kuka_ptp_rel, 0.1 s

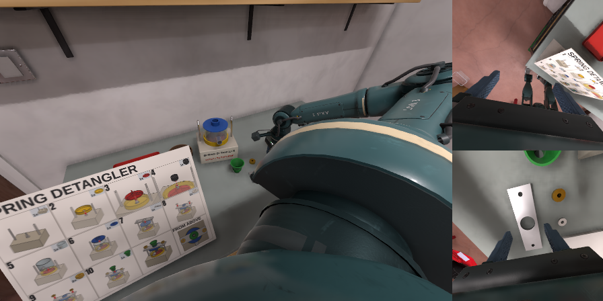R joints 64 109 -94 109 -91 59 -53, 235 -549 68, 1 0 -100, 79 -61 0, 66. L joints 132 42 -113 89 -60 97 -137, 463 230 391, 0 0 -100, 0 -100 0, 110. Torso joints 458. Base. Head -51 41. Camera 82 -65 553, 47 -58 -66, -78 -63 0

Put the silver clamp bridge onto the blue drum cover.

R: PTP_REL {A1 -0.11, A2 0.00, A3 -0.15, A4 0.04, A5 -0.08, A6 -0.28, A7 0.05}
L: PTP_REL {A1 0.06, A2 0.06, A3 0.02, A4 0.09, A5 0.01, A6 0.02, A7 0.04}
